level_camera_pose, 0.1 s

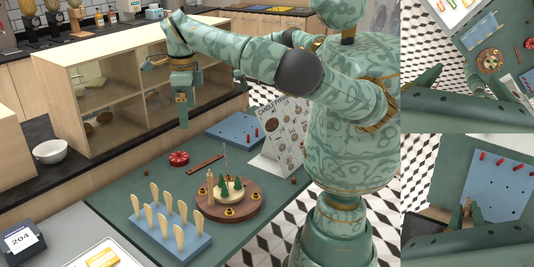R 184 665 1669, 25 97 -6, -23 0 -97, 21. L -60 373 799, 0 100 0, 9 0 100, 110. Base. Camera 853, -3 48 88, 100 7 0
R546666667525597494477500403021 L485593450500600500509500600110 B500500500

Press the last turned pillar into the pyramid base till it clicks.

R543662660525597494478500403000
